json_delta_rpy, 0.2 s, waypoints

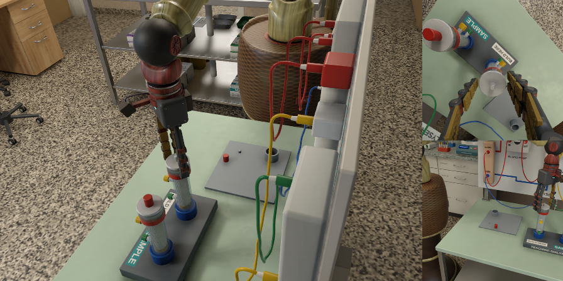R 630 -507 207, 0 0 -100, -98 -20 0, 63. Base. Camera 1240 -523 734, -77 12 -62, 21 97 -8

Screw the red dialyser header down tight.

{"arm": {"position": {"x": -0.2, "y": -0.3, "z": -0.4}, "rotation": {"roll": -0.1, "pitch": -0.4, "yaw": -0.2}, "grip": 0.38}}
